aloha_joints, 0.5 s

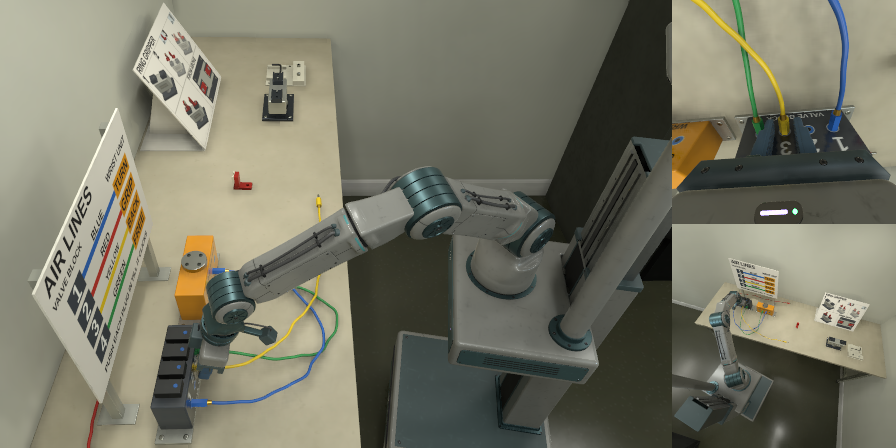R joints -44 50 -18 69 10 46 18, 654 377 59, 31 7 -95, -19 98 1, 27. Torso joints 480. Base. Camera 360 852 976, 8 -70 -71, -99 -15 4
[-0.774, 0.874, -0.313, 1.202, 0.168, 0.797, 0.313, 0.25, 0.480, 0.000, 0.000, 0.000]

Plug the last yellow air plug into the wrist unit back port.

[-0.791, 0.820, -0.331, 1.252, 0.160, 0.806, 0.337, 0.21, 0.480, 0.000, 0.000, 0.000]
